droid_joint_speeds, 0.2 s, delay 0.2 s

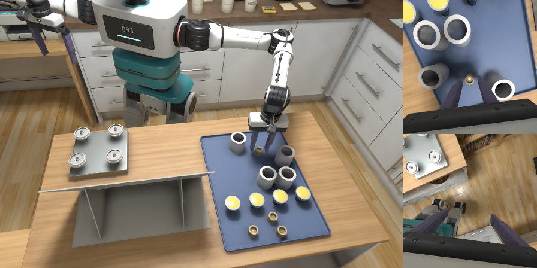R joints 111 69 -72 136 -56 109 -106, 259 -259 232, 0 0 -100, 0 -100 0, 128. L joints 95 114 -98 109 87 -87 16, 241 577 43, 0 0 -100, 34 -94 0, 46. Torso joints 365. Base. Camera 928 560 837, -63 -20 -75, -35 93 5

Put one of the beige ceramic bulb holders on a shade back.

[0.00, 0.00, 0.00, 0.00, 0.00, 0.00, 0.00, 0.00, -0.01, -0.01, -0.02, -0.01, 0.00, 0.02, 0.00, 0.86, 0.000, 0.000, 0.000, 0.00]
